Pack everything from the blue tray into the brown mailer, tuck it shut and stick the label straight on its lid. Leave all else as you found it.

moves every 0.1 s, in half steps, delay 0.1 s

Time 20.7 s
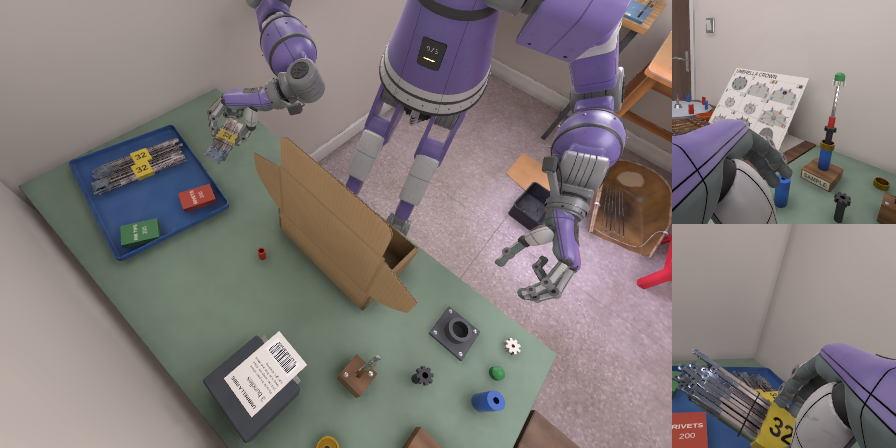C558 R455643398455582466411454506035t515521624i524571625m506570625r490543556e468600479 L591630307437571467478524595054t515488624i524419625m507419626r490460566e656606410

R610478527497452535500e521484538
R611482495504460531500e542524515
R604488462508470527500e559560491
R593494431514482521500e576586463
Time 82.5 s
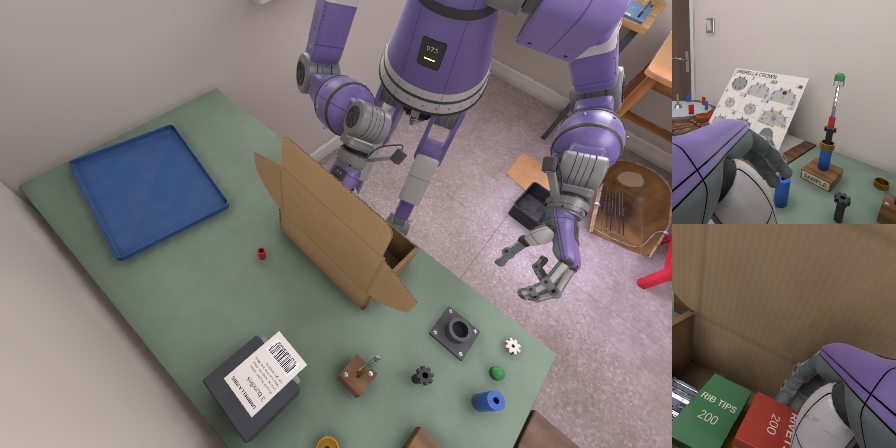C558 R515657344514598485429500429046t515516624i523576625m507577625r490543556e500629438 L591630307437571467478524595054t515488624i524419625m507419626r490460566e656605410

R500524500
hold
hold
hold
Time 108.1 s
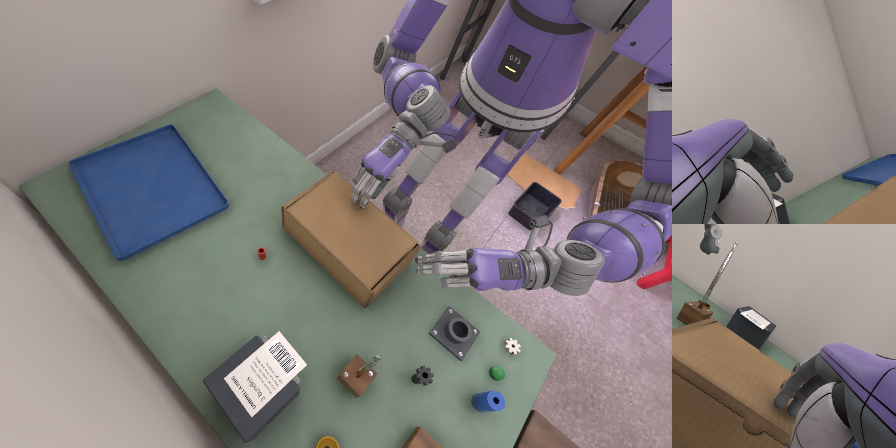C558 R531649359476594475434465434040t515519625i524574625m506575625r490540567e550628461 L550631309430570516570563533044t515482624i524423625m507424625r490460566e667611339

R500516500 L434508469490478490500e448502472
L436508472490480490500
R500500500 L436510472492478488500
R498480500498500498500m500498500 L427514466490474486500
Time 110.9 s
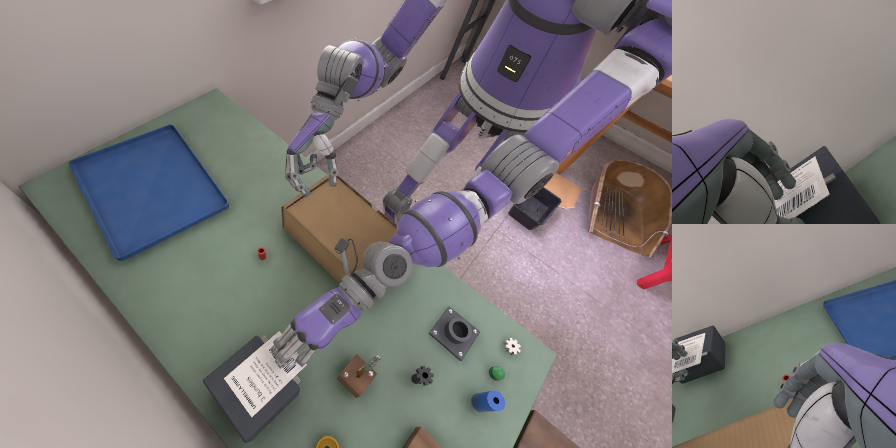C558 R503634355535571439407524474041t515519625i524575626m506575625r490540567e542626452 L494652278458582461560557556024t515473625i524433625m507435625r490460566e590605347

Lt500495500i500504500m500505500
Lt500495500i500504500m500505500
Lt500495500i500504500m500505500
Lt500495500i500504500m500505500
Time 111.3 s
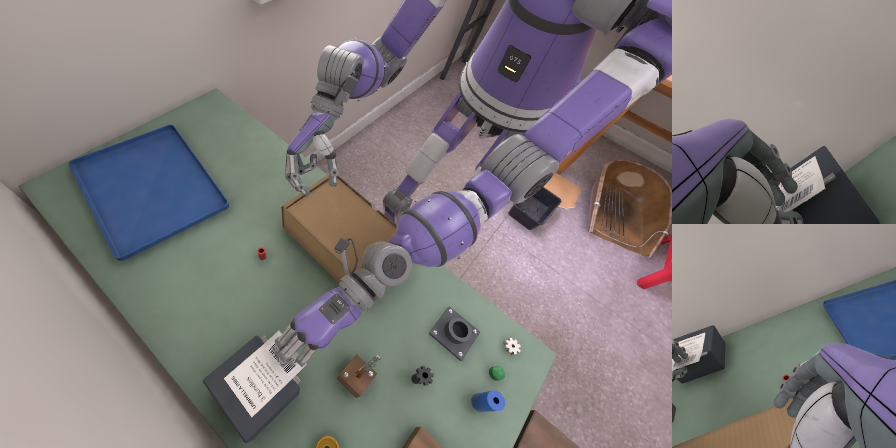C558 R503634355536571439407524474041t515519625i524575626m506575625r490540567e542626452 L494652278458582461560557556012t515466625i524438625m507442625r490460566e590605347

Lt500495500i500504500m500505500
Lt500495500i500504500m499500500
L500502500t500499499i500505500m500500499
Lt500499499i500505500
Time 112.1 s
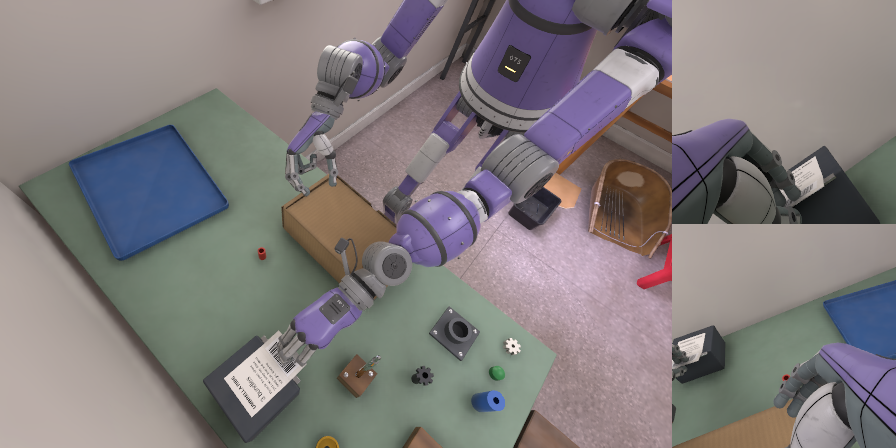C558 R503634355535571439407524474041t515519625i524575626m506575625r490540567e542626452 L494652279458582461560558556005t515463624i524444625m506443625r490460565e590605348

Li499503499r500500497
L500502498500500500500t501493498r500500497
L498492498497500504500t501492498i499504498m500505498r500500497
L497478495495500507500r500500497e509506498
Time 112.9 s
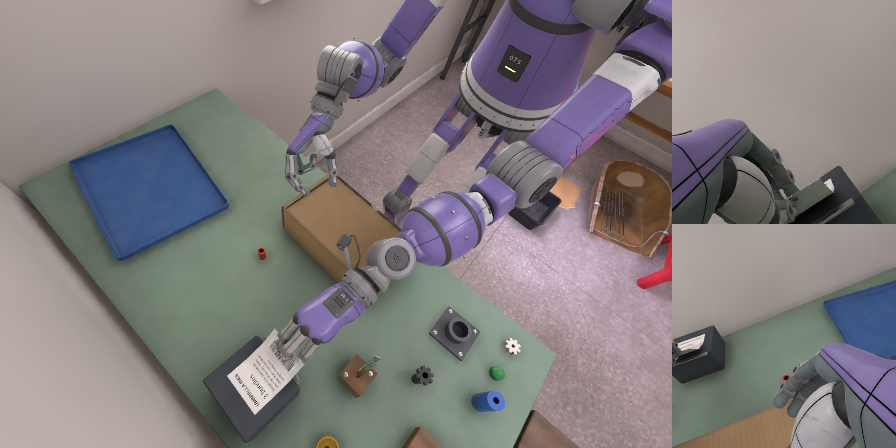C558 R503634355536571439407524474041t515519625i524575626m506575625r490540567e542626452 L494642278452575454555566551000t515457623i524446624m506445624r490459558e596609346

L514438515490500510500r500499498e542522492
L513430517490500512500e538520495
L518428526490500512500r500499499e540524503
L525436539487500514500e542532516
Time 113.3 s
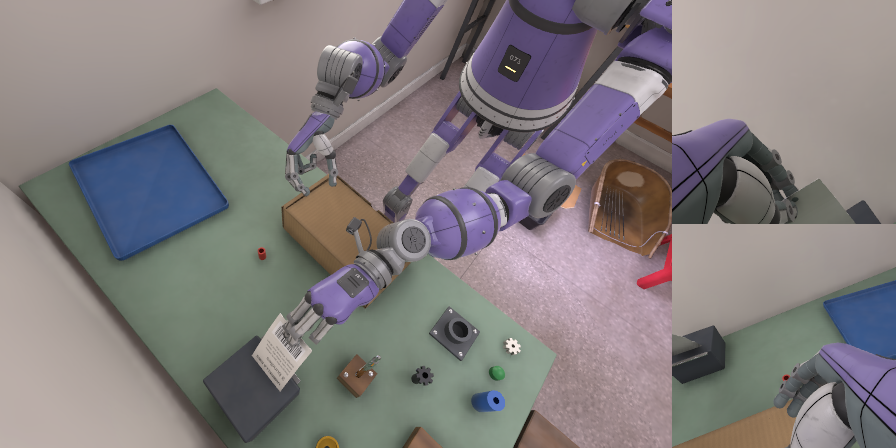C558 R503634355536571439407524474041t515519625i524575626m506575625r490540567e542626452 L497628282446568449549574547000t515458623i523446625m506446624r490458556e604614345

L537460566487500514500e553542532
L547486588487498514500e566544537
L550506603488498512500e573540532
L549514607488498512500e572528519
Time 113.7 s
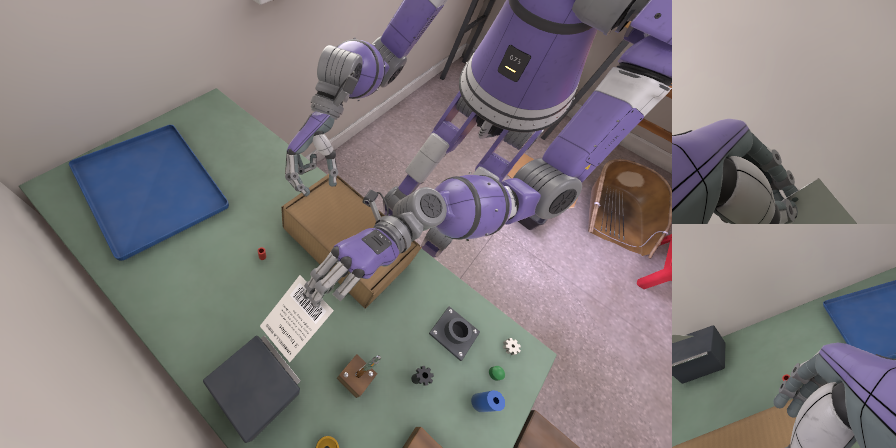C558 R503634355536571439407524474041t515519625i524575626m506575625r490540567e542626452 L505623298441558443542582540000t515458623i523446625m506446624r490457556e617622352

L549520607488498512500e567524523
L553520610487500514500e562524538
L551520609488500512500e554524551
L549518609488498512500e547518552
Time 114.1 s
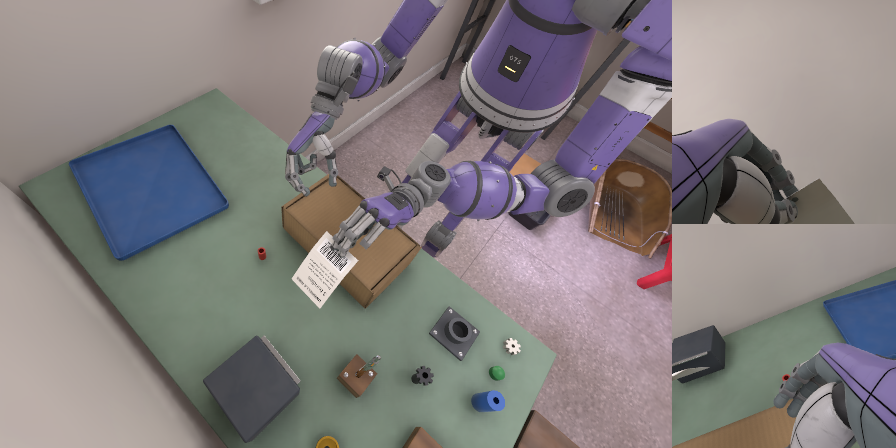C558 R503634355536571439407524474041t515519625i524575626m506575625r490540567e542626452 L516626320437547439534588533000t515458623i523446625m506446624r490457556e630627359

L551520611488498512500
L549520607488498512500
L542518591490500510500
L533514573492500509500
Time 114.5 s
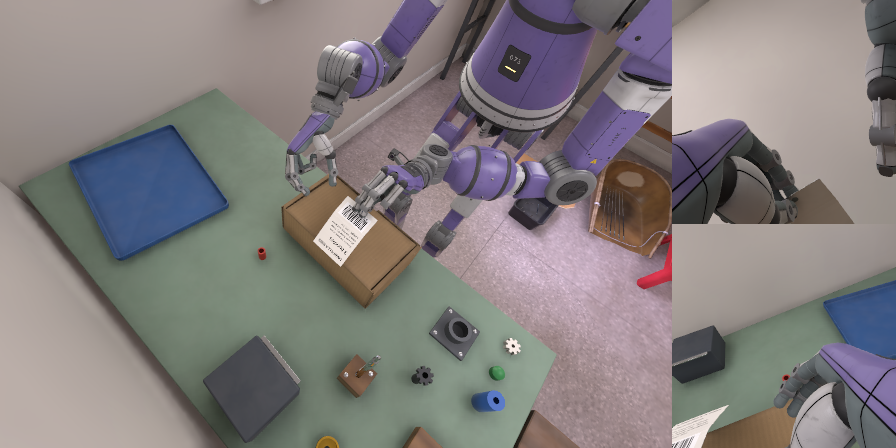C558 R503634355536571439407524474041t515519625i524575626m506575625r490540567e542626452 L526629342434537435526593527000t515458623i523446625m506446624r490457556e639630368

L519508542495500505500
hold
L500502502
hold
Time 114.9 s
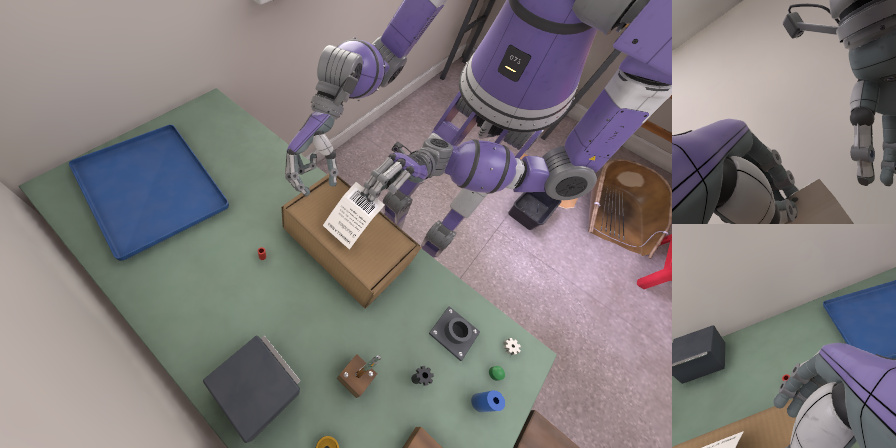C558 R503634355536571439407524474041t515519625i524575626m506575625r490540567e542626452 L528630347434534434524594525000t515458623i523446625m506446624r490457556e640630370

Rt500503500i500496500m500497500 L500502500t500494498
Ri500498500m500499500r500500499 L498512500
R503502496t500507499i499496499m500497499r500500498 L498522500
R517504483t500501500i500498500m500499500r500500499 L500528502
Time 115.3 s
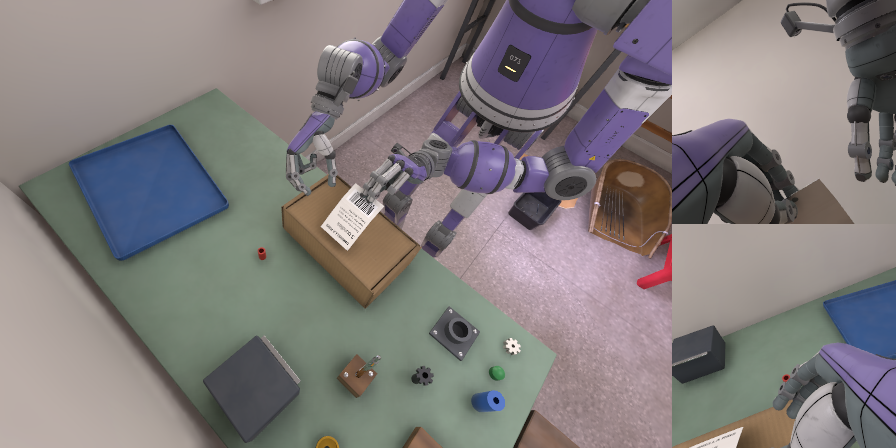C558 R503634355536571439407524474034t515523624i524571625m506573625r490540566e542626452 L528632347434534434524594524000t515458623i523446625m506446624r490457556e640630370

R533506467t500503499i500497499m500498499 L504530503
R545508457t499500500i500499500m500499500r500500501 L505530505
R545508455t500502500i500499500e506502477 L507528505
R545510455t500505499i500498500m500498500r500500499e493498484 L507528507
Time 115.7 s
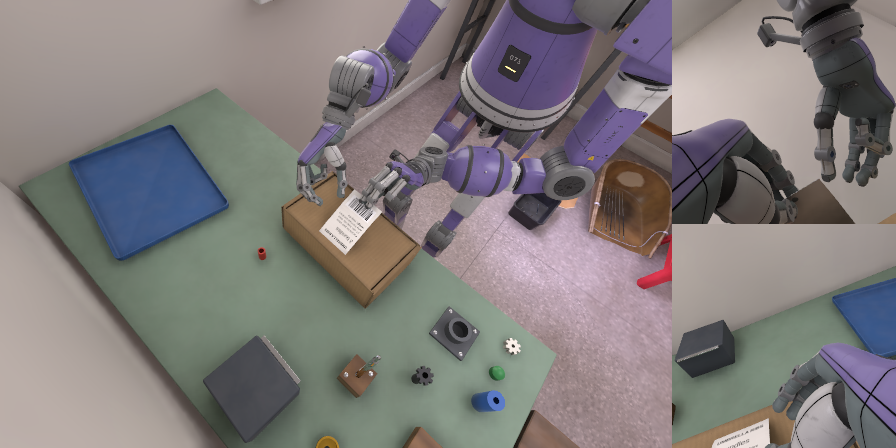C558 R511636347536571439407524474031t515525624i524569625m506571625r490540566e545627447 L529638348433534434524594524000t515458623i523446625m506446624r490457556e639630371

R540512461t500499500i500501500m500499500r500500501e486496489 L506526509
R535518464r500500501e490496490 L506526509
R530522469r500500501e498498489 L507526507
R527522475e498498491 L506516503
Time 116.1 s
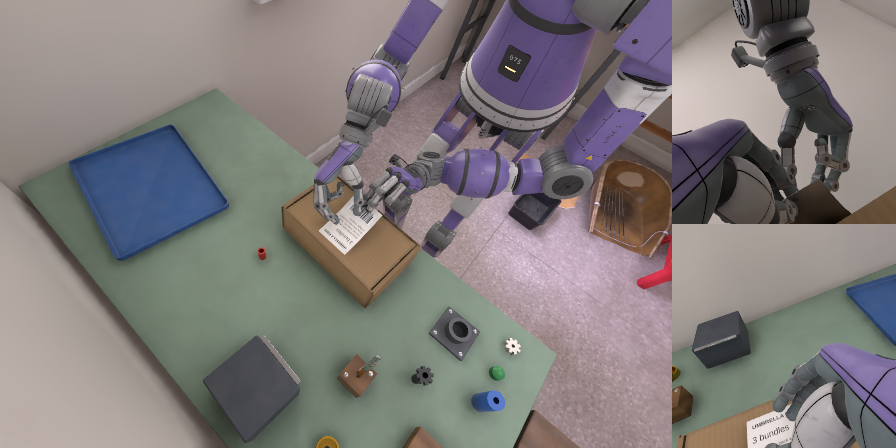C558 R518639339535571439407524474031t515524624i524570625m506570625r490540566e543626444 L530644350433534434524594524000t515458623i523446625m506446624r490457556e639630371

R524524478e493498497 L502506500
R513526486e494498501 Lt499495498
R503526496e499500504
R500522500
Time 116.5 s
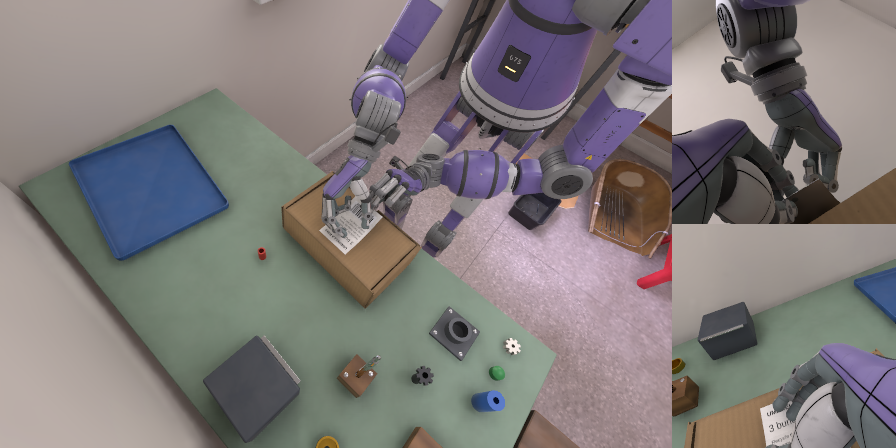C558 R521644336536571439407524474031t515524624i524570625m506570625r490540566e543626444 L530645350434535434524594525000t514458623i523446625m506446624r490457556e639630371

R500518500
R500514500m500501501
R502514502m500502502
R502514502
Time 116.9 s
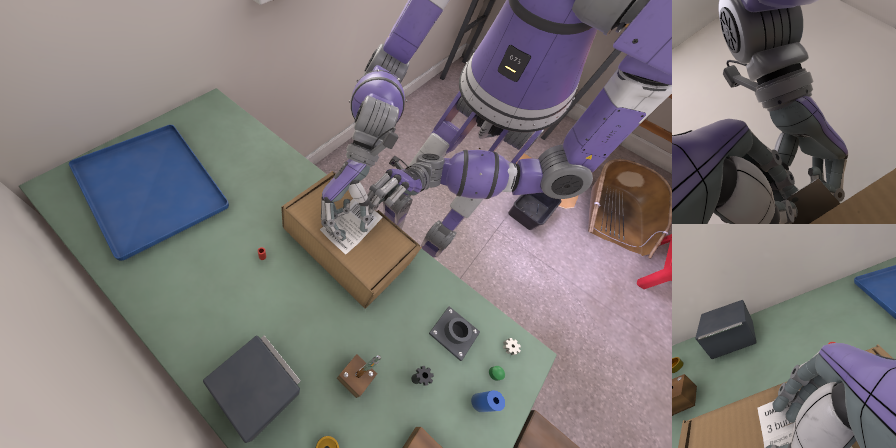C558 R521646336535570438406523474030t515524624i524570625m507567623r490540566e543626444 L530645350434535434524594525000t514458623i523446625m506446624r490457556e639630371

Rm500504503
R504512501m499505503
R504512501
Rm499506503 Lt500496499i499503499m500502499
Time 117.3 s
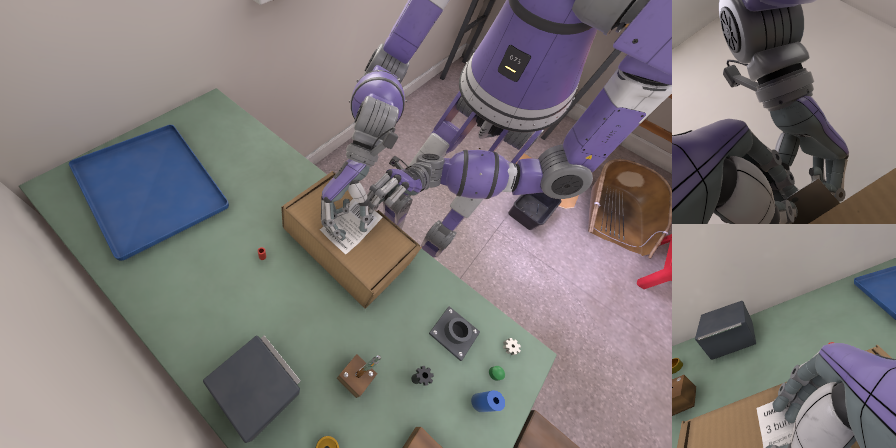C558 R521646336535570438406523474030t515524624i524570625m507567624r490540566e543626445 L530645350434535434524594525000t514458623i523446625m506446624r490457556e639630371

Rm499507503 Lt500499500i500501500m500501500
Rm499508504 Lt500501500i500499500m500499500
Rm498508504 Lt500501500m500498500
Rm498509504 Lt500502500i500498500m500498500
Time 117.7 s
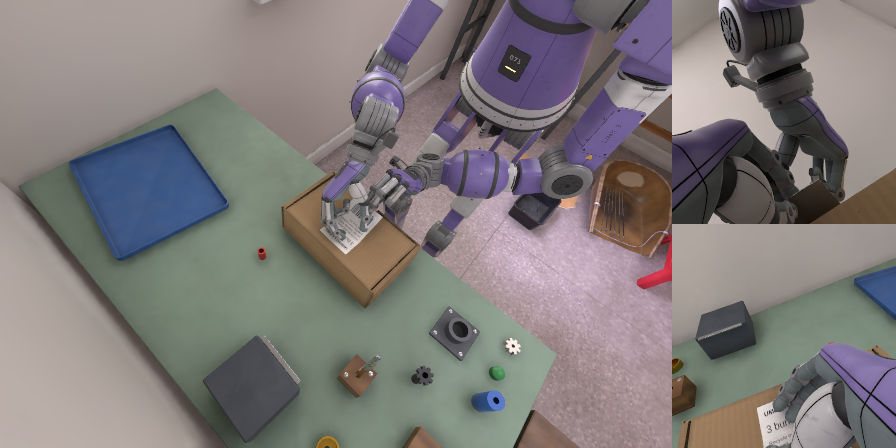C558 R521646336535570438406523474030t515524624i524570625m507567624r490540566e543626445 L530645350434535434524594525000t514459623i523445625m506445624r490457556e639630371

Lt500503500i500497500m500497500
Rm499510504 Lt500507500i500493500m500494500r500501501
Lt501511501i500492501m500492501r500501505
Rm499511504 Lt501512501i500493501r500501505
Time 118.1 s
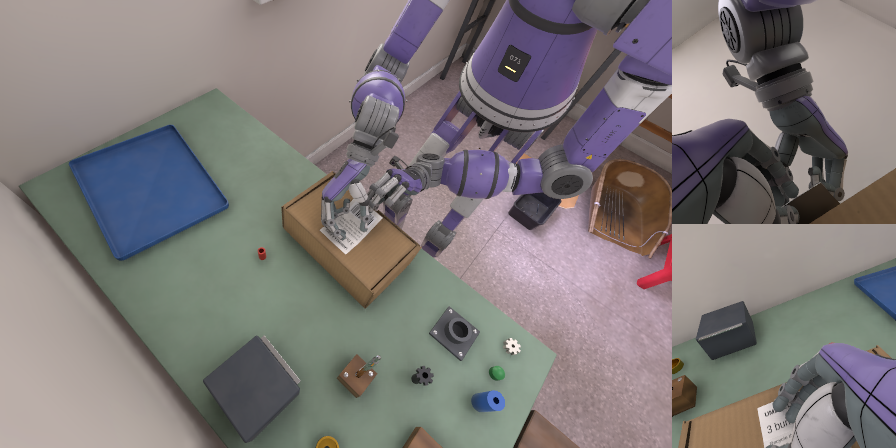C558 R521646336535570438406523473030t515524624i524570625m506567624r490540566e543626445 L530645350434534434524594524013t514466623i523439625m506438624r490458558e639630371

Lt501510501r500501506
Lt501507500m500498500r500501505
Rm499512504 Lm500499500
Rm499512504 Lr500500502
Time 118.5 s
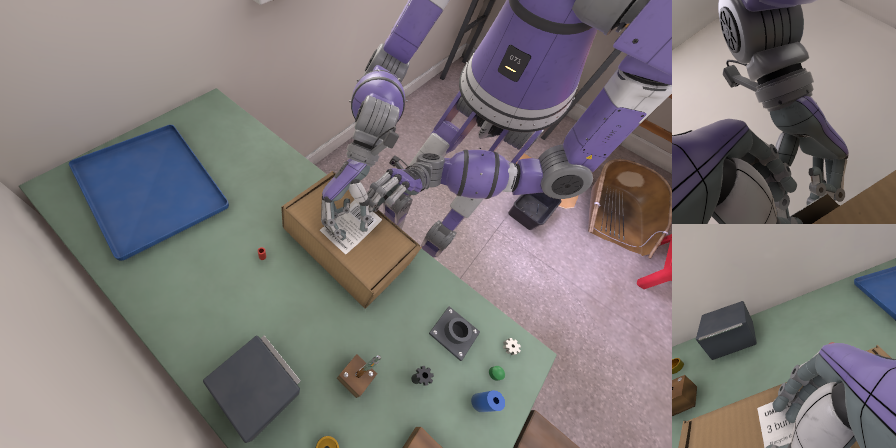C558 R521646336535570438406523474030t515524624i524570625m506568624r490540566e543626445 L530644350434534434524594524024t515473624i523435626m506435625r490460565e639630371

Rm499513505 Lt501504501
Lt501503501
Rm499514505 L504504503
L505504505t501503501
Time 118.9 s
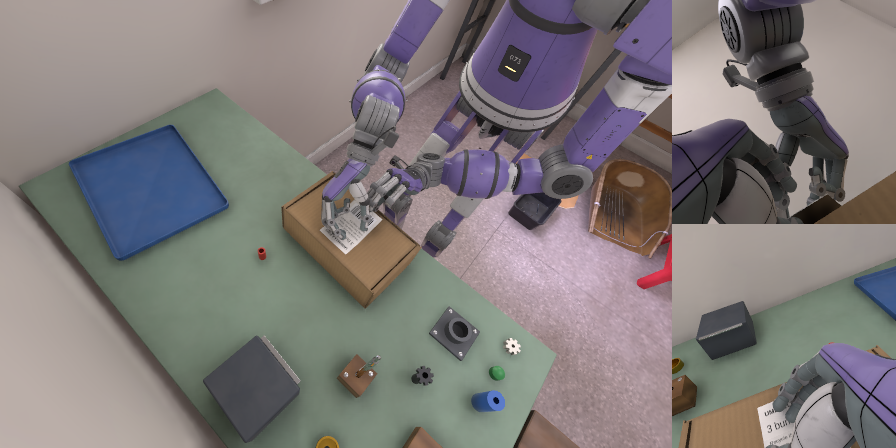C558 R521645336535570438406523474030t515524624i524570625m506568625r490540566e543626445 L531644350434534434524594524024t515473624i523435626m506435625r490460566e639630371

L506502509t501502501
Rm499515504 L510502512t500502501
L518498522500502500500
Rm499516504 L529492528
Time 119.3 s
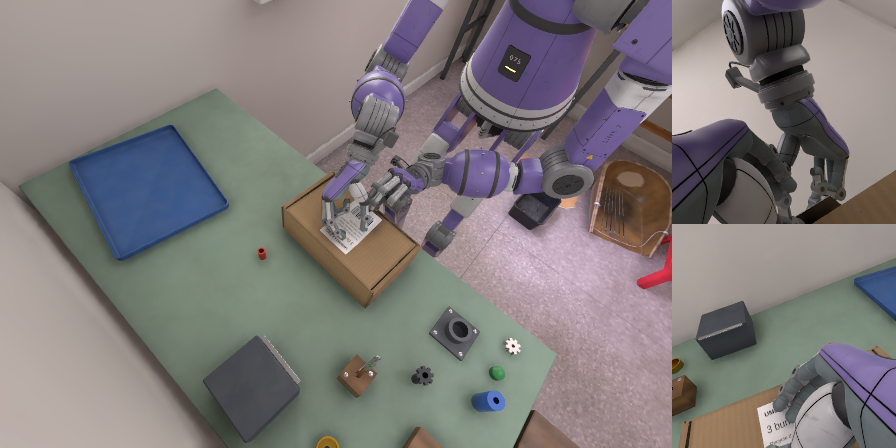C558 R521646336535570438406523474029t515524624i524570625m506566624r490540566e543626445 L532644351433534434524594524025t516475625i523435626m506435625r490460566e641630372

Rm499518505 L539482519t499500499
Rm499520505 L541472499t499498499
Rm499520505 L531472463508506491500t499497499
Rm499520505 L520478435513512482500
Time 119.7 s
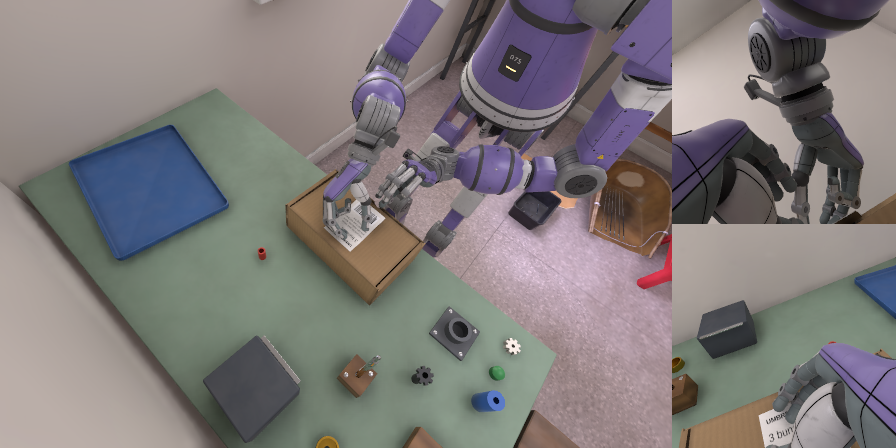C558 R522646337535570438406523473030t515524624i524570625m506567624r490540566e543626445 L540640351433537436526593525024t515474625i523435626m506435625r490460566e650629370

Rm499521505 L513484419519520475500
L509492418524524472500
Rm499522505 L505504432521522475500
Rm500523505 L501518449516516481500
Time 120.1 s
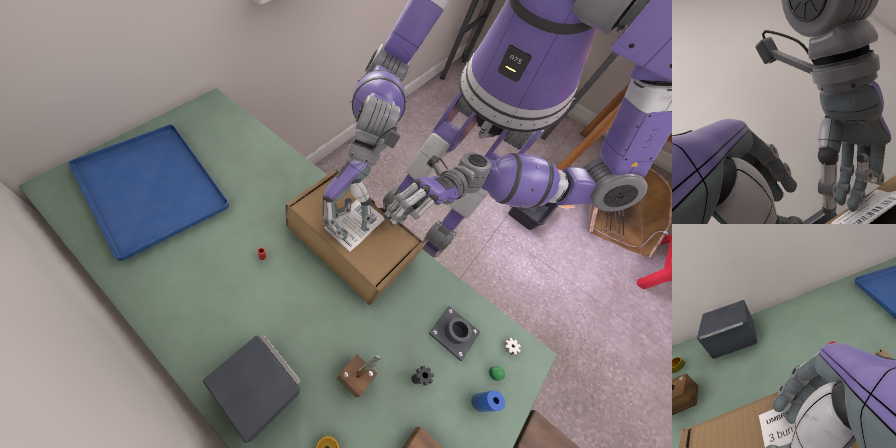C558 R522645336535570438406523473030t515524624i524570625m506567624r490540566e543626445 L542639337433557452546582532023t515472624i523435626m506435625r490460566e660623358

L499530471508508489500
Rm500524505 L498532487
R494512497 L497532495
R491508494m500525505 L498528498
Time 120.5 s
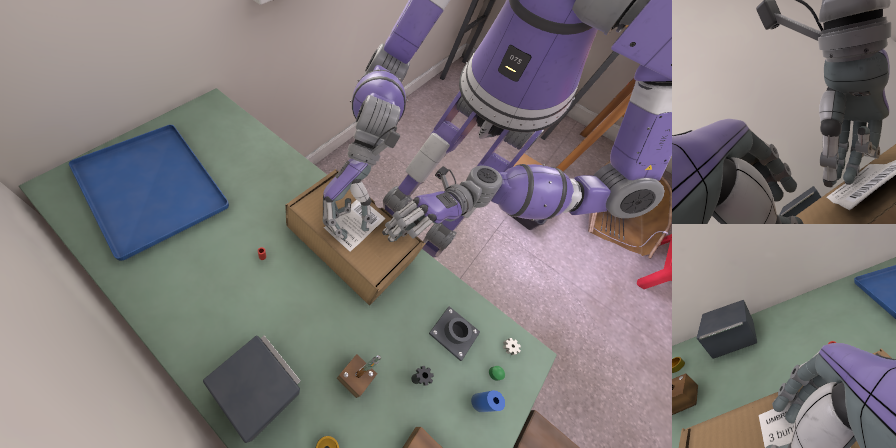C558 R522645336535570438406523473030t515524624i524570625m506568625r490540566e543626444 L542645333434561457551579533023t515472624i523435626m506435625r490460566e660622355

R484508487 L498518500
R477510480
R481512482m499520503
Rm499519503 Lt501505501
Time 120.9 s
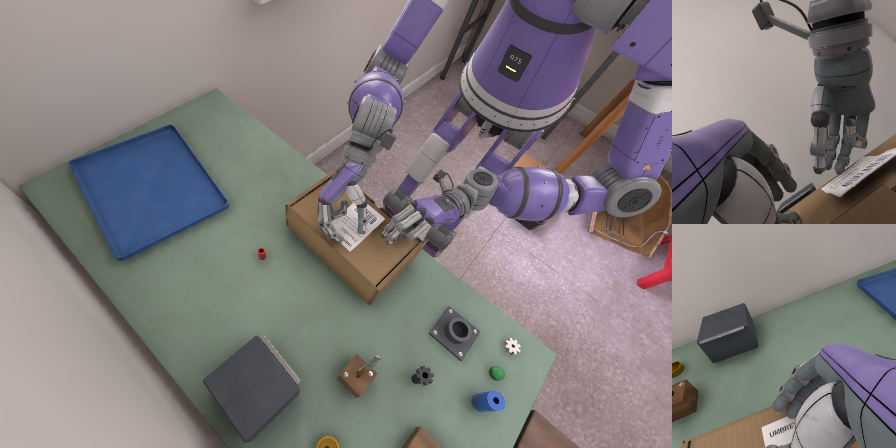C558 R519645333535570438406523473033t515524624i524570625m507574627r490540566e541625441 L542646333434561457551579533018t514468623i523435626m506435625r490460566e660623356

Rm499517502 Lt501506502
Lt501507502
Rm498515502 Lt501508502
Rm498514503 Lt501509502
R498510500 Lt501510502
R498500502502498498500m499513503
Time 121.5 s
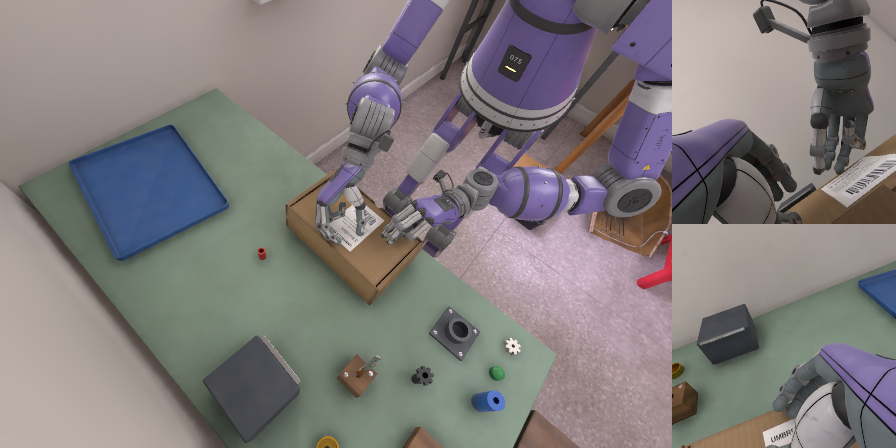C558 R519645333535570438406523473033t515524624i524570625m506574626r490540566e541625441 L542646333434561457551579533018t515468624i523435626m506435625r490460566e660623356

R501492504502496498500m499512503 Lt501511502
R510494512m499510502 Lt501512502
R519502520
R519514520m500501501 Lt501512502
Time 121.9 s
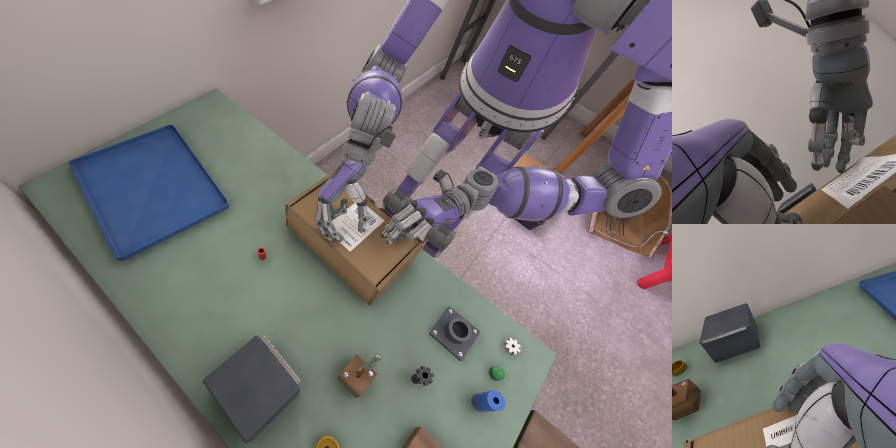C558 R521643335536571439407524472039t515524624i524570625m506585629r490540566e542626443 L542646333434561457551579534019t515469624i523435626m506435625r490460566e660623356

R513524517m500499500 Lt501513502
R519524520m499493500
R529522530m497490499 Lt501514502
R536520535m495486499e516506535
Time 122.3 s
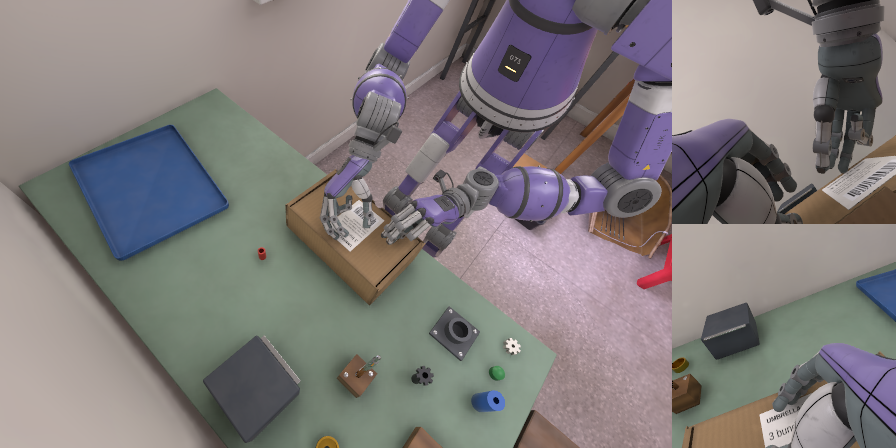C558 R523644339535570438407521472042t515523624i524570625m512592629r490540566e544627447 L542646333434561457551579534020t515469624i523435626m506435625r490460566e660623356

R539520540m493482498 Lt501514502
R540520536m493480497 Lt500515502
R540520536m493477496 Lt500515502
R542520534m493475495 Lt499516502
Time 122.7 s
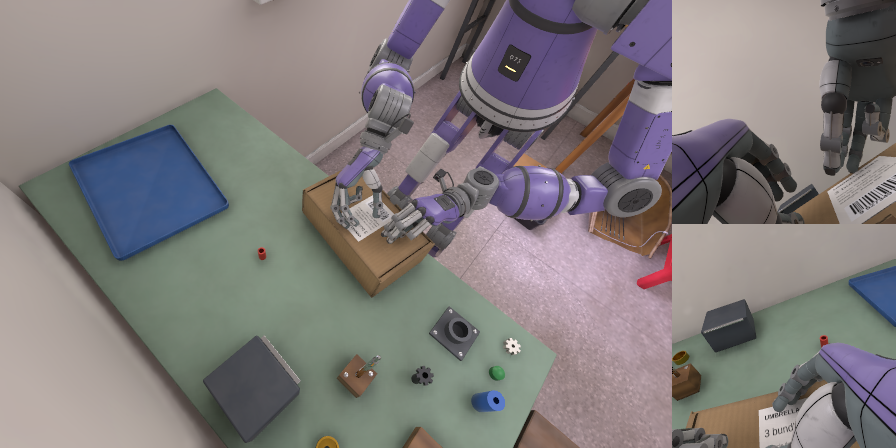C558 R529645346534570437406520472040t515523624i524570625m511587628r490540566e548628455 L542646334434561457551579534020t516469624i523435626m506435625r490460566e660623356

R542520534m493474494
R542520534m494474493 Lt499517502
R542520534m495474493
R530516522m498477493 Lt498518502
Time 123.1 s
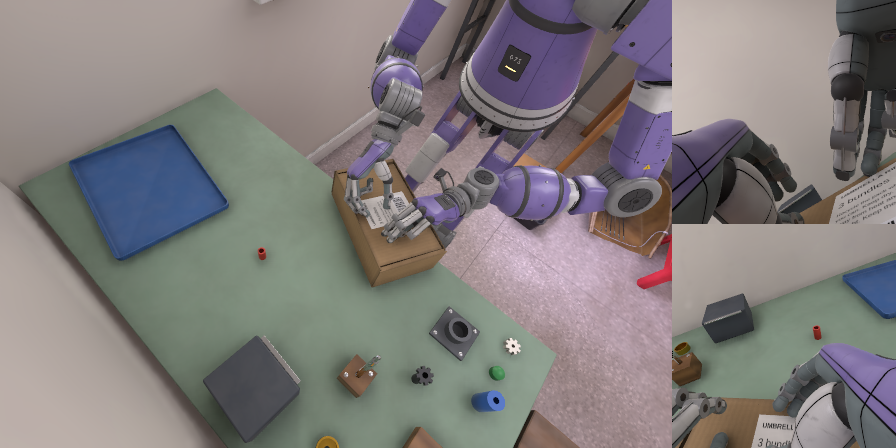C558 R536645352535570438406521472031t515523624i524570625m505569623r490540566e553628461 L542645334434561457551579534020t517469624i523435626m506435625r490460566e661623356

R516510511 L499508496
R501488506 L504486501t498519502
R494466513m500490497e478496500 L515462505500498498500t497519502e518490493
R475444524500500502500m501502501 L547446501e546474480
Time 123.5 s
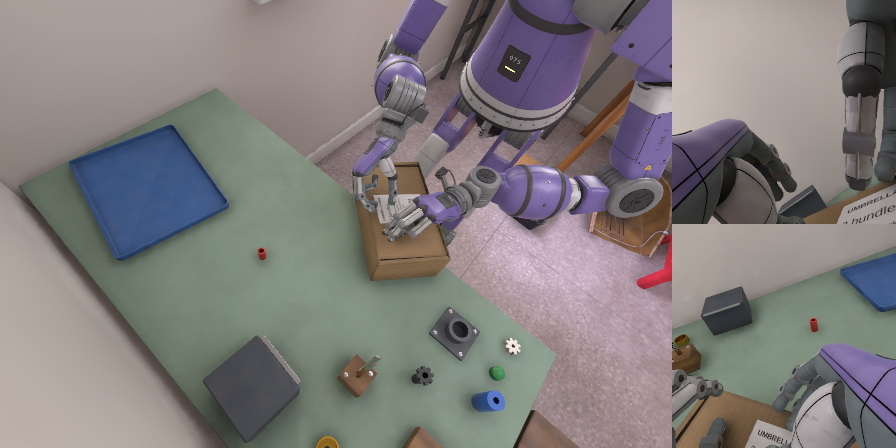C558 R537643354536571439407524472023t515524624i524570625m504553619r490540566e552628462 L543642334434562457552579534033t515483626i523435626m506435625r490460566e662622355

R458446539499502506500m501512505 L577444492500500498500t499499500e575452467
R443458556496504509500m502513505 L601450480500504498500t501487499
R432472569494506513500m501510503 L607460473502504498500t501486498
R425480577493506515500m501506502 L598468474502504498500t501490499
